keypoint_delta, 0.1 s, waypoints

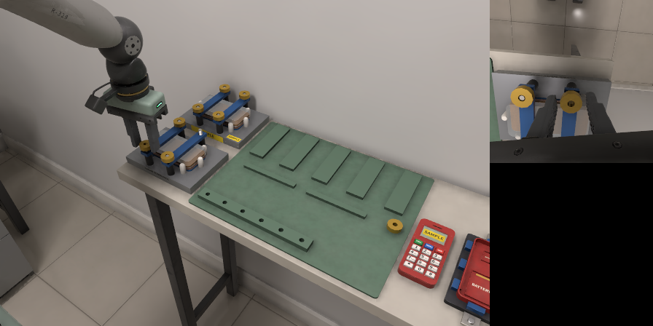R -224 515 660, 0 100 0, -91 0 42, 36. Base. Camera 1439, -2 66 75, 100 4 0

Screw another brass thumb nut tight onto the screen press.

R500500500503500512496500489 B500500500
